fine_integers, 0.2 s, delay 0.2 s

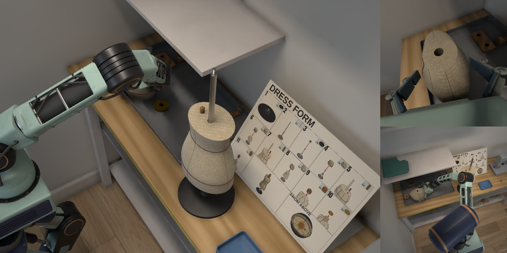R 554 264 47, 9 73 -68, 99 -11 0, 138. Base. Camera 22 -837 1168, 38 54 -75, 83 -56 1
55365,26420,4655,-18423,-16469,-8128,13792,0,0,0

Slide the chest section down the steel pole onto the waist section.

55364,26437,4648,-18437,-16462,-8133,9865,4,-13,0
